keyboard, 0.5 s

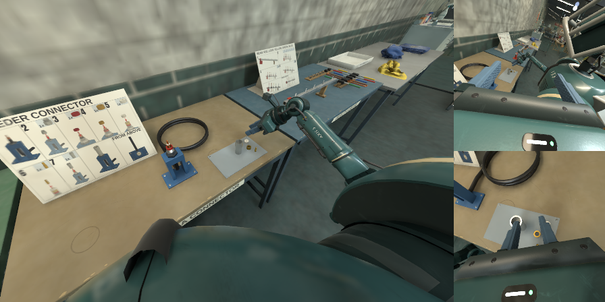R 102 412 518, -65 70 30, 43 0 90, 38. L -285 39 -39, 68 7 73, 73 -9 -67, 110. Base. Head -21 47. Camera 537, 0 73 69, 100 0 0

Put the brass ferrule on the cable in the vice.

R> d7 f67 w4 e6 j1
